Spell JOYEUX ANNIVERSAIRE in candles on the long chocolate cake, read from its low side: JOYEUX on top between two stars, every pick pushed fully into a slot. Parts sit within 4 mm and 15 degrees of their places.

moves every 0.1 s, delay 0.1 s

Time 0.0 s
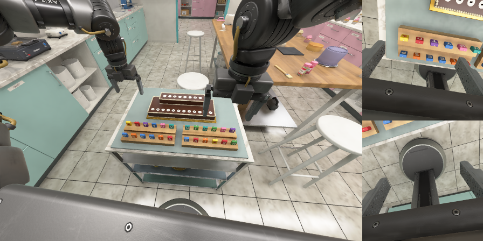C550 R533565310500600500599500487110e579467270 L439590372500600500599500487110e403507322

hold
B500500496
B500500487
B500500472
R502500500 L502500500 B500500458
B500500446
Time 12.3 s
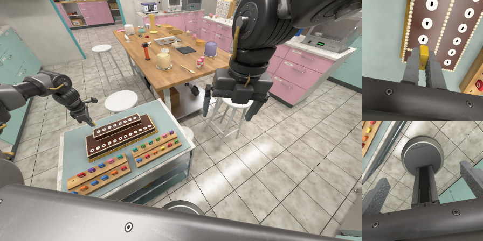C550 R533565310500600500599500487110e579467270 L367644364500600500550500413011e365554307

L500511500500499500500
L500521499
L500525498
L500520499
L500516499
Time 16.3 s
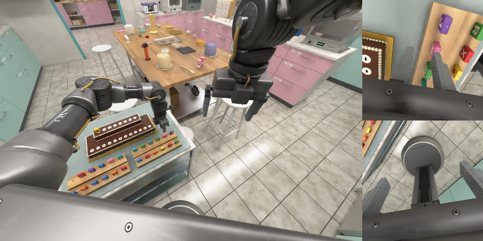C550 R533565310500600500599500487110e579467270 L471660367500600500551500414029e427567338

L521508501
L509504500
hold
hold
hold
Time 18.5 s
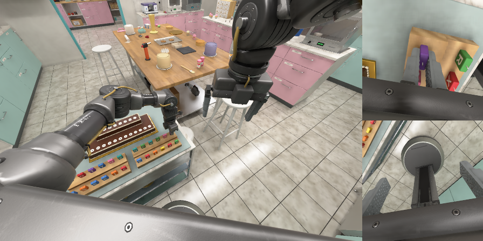C550 R533565310500600500599500487110e579467270 L485671367500600500550500413011e439575337

L500486500
L500476500
L500469500
L491468500
L475469500e471476503
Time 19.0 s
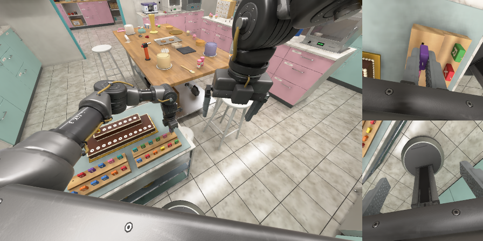C550 R533565310500600500599500487110e579467270 L485662367500600500550500413011e437570338

L458476500e460471502
L446482500e450474497
L439488500e448482494
L437491500e446489489
L437492501e448490486
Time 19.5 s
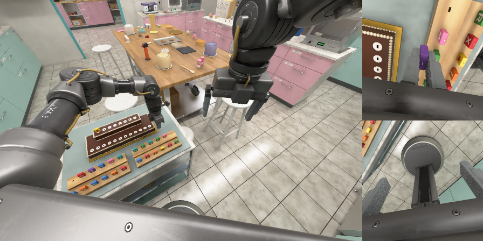C550 R533565310500600500599500487110e580467270 L463652367500600500550500413011e418559338

L438493500e451490484
L437492500e453493483
L438492500e456491481
L437493500
L438492501
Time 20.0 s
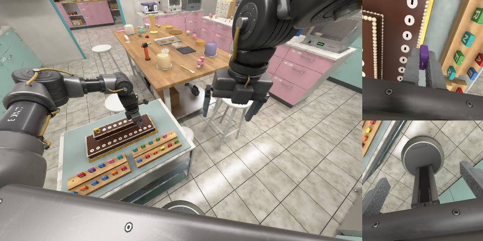C550 R533565310500600500599500487110e579467270 L435649367500600500550500413011e395555330

L437492501
L438492500
L438492500
L437492500
L437493500e477494481
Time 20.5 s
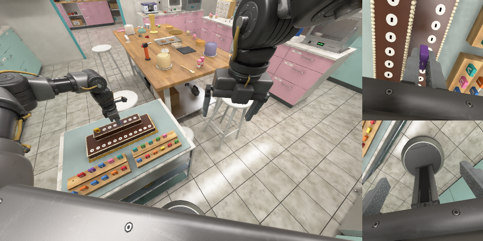C550 R533565310500600500599500487110e579467270 L403645368500600500550500413011e378552320

L437493500e482493483
L443495501e486494488
L453500501
L468503500
L483502500
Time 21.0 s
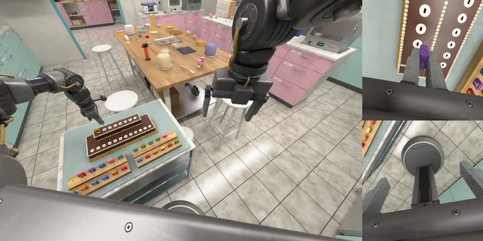C550 R533565310500600500599500487110e580467270 L377644368500600500550500413011e370550312

L495501500
hold
hold
L502510499
L502520499500499500500
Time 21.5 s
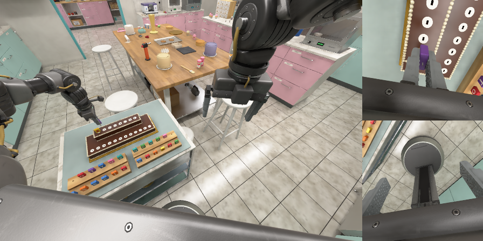C550 R533565310500600500599500487110e579467270 L374644368500600500550500413011e369550312

L501525499
L500520500
L500516500
L500515500
L500516500
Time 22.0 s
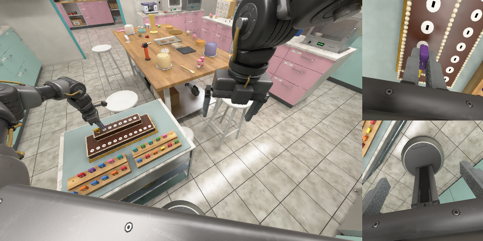C550 R533565310500600500599500487110e580467270 L374654367500600500551500414011e371556313

L500517500
L501512500
hold
hold
hold
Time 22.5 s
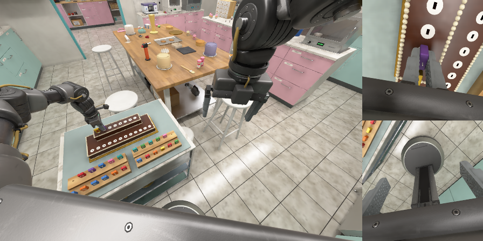C550 R533565310500600500599500487110e579467270 L374659368500600500551500414011e372559314

L500487500
L499473501
L499460501
L500461500500501500500
L500474499
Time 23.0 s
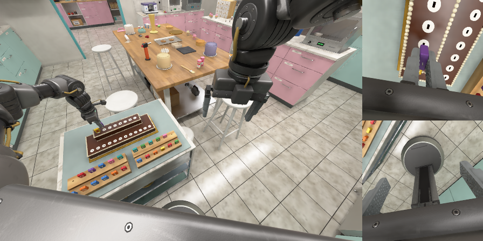C550 R533565310500600500599500487110e580467270 L374649368500600500551500414011e370555312

L500489500
hold
hold
hold
L500510499
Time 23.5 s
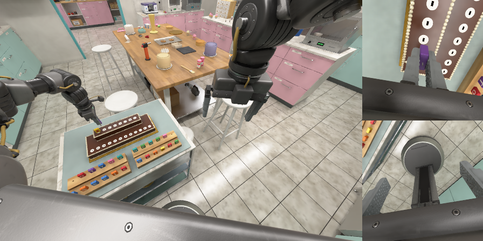C550 R533565310500600500599500487110e580467270 L374645368500600500550500413011e369551312

L501519499500499500500
L500523499e505508504
L500519501e504507503
L500516500
L501515500
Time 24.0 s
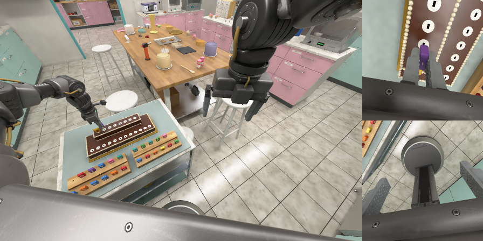C550 R533565310500600500599500487110e579467270 L374652368500600500551500414011e371554313

L501516500
L500517500
L500512500
hold
hold
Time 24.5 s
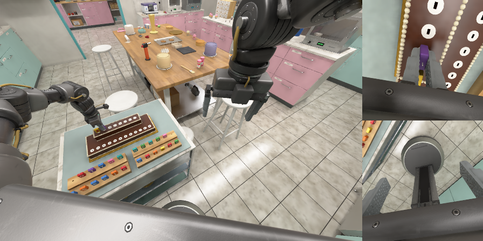C550 R533565310500600500599500487110e579467270 L374659368500600500551500414011e372559315

hold
hold
hold
L500502500500500500518
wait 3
L500492500
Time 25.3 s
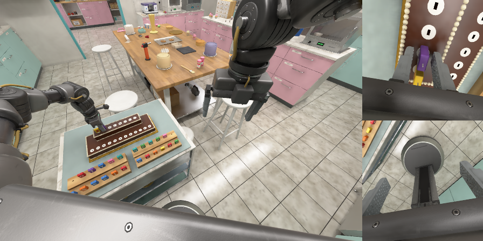C550 R533565310500600500599500487110e579467270 L374659368500600500551500414029e372559314

L500479500
L499469493
L498466481
L497474465
L496488451
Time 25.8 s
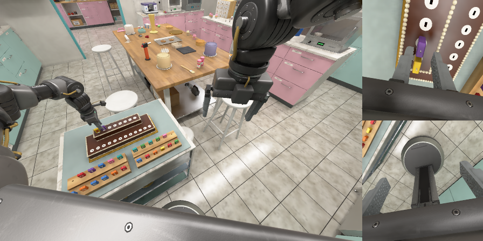C550 R533565310500600500599500487110e579467269 L374650365500600500551500414029e368554310

L495503441e466497453
L494511439
L495514441
L495515440
L495515440
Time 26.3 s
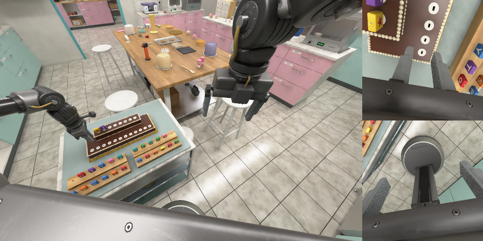C550 R533565310500600500599500487110e580467270 L372649343500600501551501414029e353552289

L495514440
L495515439
L495516441
L495519447
L497521459500501500500
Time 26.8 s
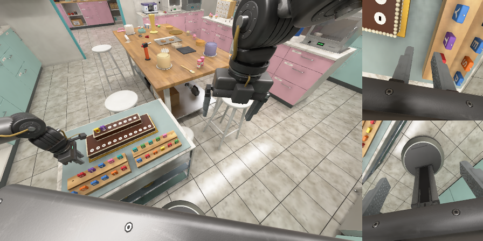C550 R533565310500600500599500487110e580467270 L369657311500600500551500414029e345555266

L498517473
L499510487
hold
hold
hold
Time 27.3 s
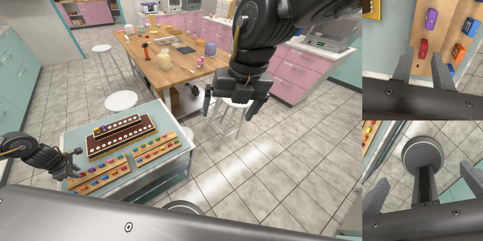C550 R533565310500600500599500487110e580467270 L368664299500600500550500413029e343555259

L500508499
L500516499
L500520499
L500517500
L500510500
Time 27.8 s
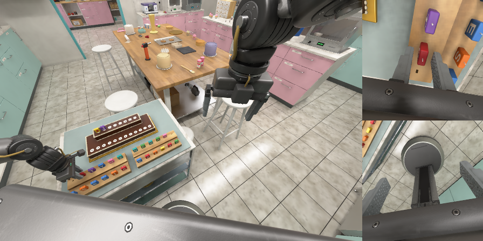C550 R533565310500600500599500487110e579467270 L368669299500600500550500413029e344556262

hold
hold
hold
hold
L500500500500499499471
hold
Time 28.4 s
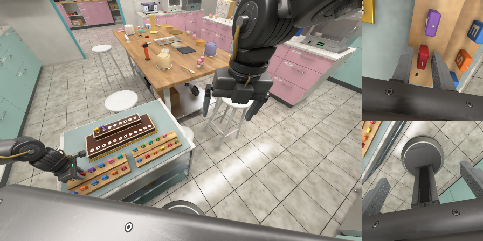C550 R533565310500600500599500487110e579467270 L368671299500600500550500413029e344556263

L500500500500500500500
hold
hold
hold
L500495500
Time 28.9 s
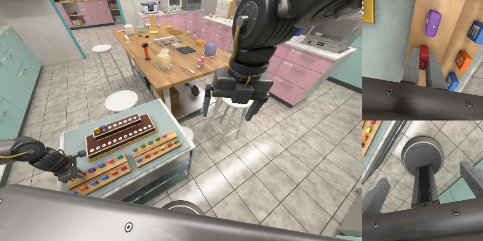C550 R533565310500600500599500487110e579467270 L368671299500600500550500414011e344556263

L500486500
L500476500
L501469500
L502467508
L505468523
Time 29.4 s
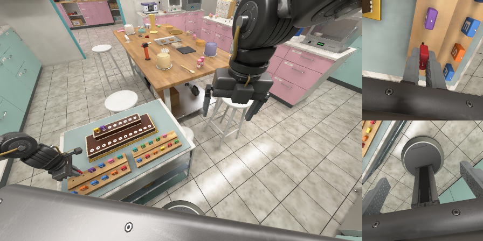C550 R533565310500600500599500487110e580467270 L368662299500600501550500414011e343555258

L507473541
L509480554499500500500
L511485561
L512488562
L512488562
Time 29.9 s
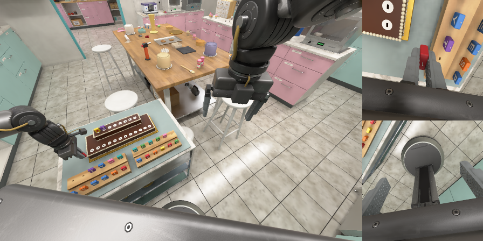C550 R533565310500600500599500487110e580466269 L372651320501600500550499414011e346554270

L512488561e522497554
L512488561e525494552
L511489561
L511489562
L511489562
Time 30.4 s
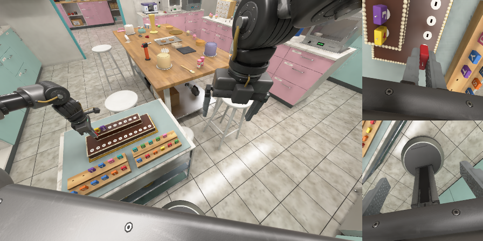C550 R533565310500600500599500487110e579467270 L377646350501600499550499414011e356553295

L510492557
L509497548
L506501532
L503502516
hold
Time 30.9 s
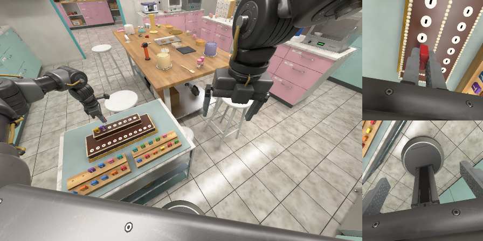C550 R533565310500600500599500487110e579466269 L381643371501600499550499414011e373553315

hold
hold
hold
hold
L501510498
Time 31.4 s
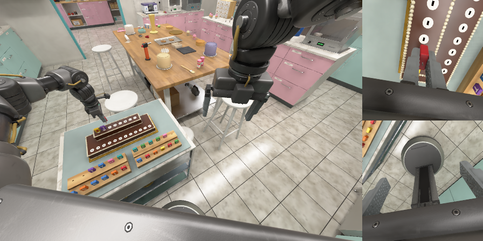C550 R533565310500600500599500487110e580467270 L381644373500600500550500414011e374554316

L501520497
L500524497
L500520499
L500516499
L501515500
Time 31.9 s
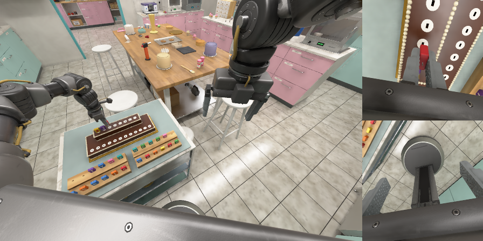C550 R533565310500600500599500487110e580467270 L381651372500600500550500414011e375558316

L501516500e505506504
L500516500
L500511500
hold
hold
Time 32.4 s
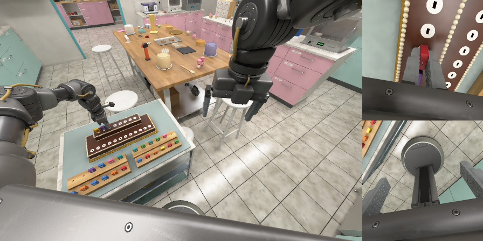C550 R533565310500600500599500487110e579467270 L381659372500600500550500414011e376561318

hold
hold
hold
L500501500500500500518
hold
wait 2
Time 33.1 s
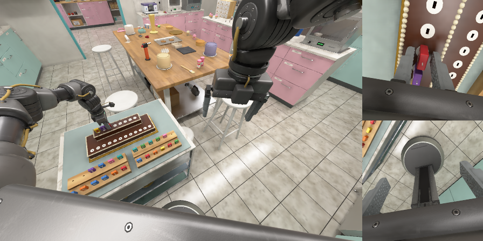C550 R533565310500600500599500487110e579467270 L382659372500600500550500414029e376562318

L500498500
L500487500
L500475498
L502471486
L504475470
